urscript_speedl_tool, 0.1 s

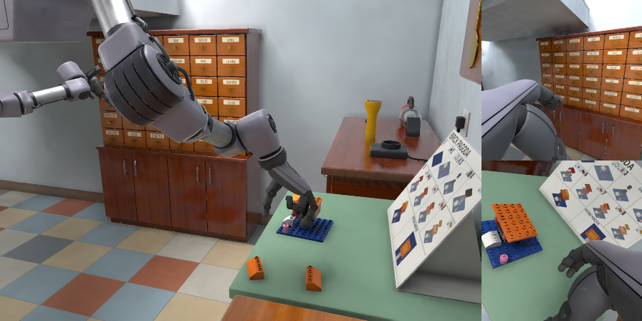R 101 386 845, -19 98 1, 98 18 6, 74, tips 15 2 124, 25 91 126, 5 91 125, -11 40 66, -27 37 60. L -540 203 1587, 46 75 48, 41 30 -86, 96, tips 15 12 123, 26 -105 124, 5 -106 125, -16 -106 122, -40 -102 103. Base. Camera 496, 0 29 96, 100 1 0

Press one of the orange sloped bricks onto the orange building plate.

speedl(in_tool([-0.037, 0.053, 0.006, 0.13, -0.06, -0.74]), a=5) # right
rq_move(58) # right
set_thumb([0.000, 0.000, 0.000]) # right
set_index([0.000, 0.000, 0.000]) # right
set_middle([0.000, 0.000, 0.000]) # right
set_ring([0.000, 0.000, 0.000]) # right
set_little([0.000, 0.000, 0.000]) # right
speedl(in_tool([0.000, 0.000, 0.000, 0.00, 0.00, 0.00]), a=5) # left
rq_move(0) # left
set_thumb([0.000, 0.000, 0.000]) # left
set_index([0.000, 0.000, 0.000]) # left
set_middle([0.000, 0.000, 0.000]) # left
set_ring([0.000, 0.000, 0.000]) # left
set_little([0.000, 0.000, 0.000]) # left
set_base([0.000, 0.000, 0.00])
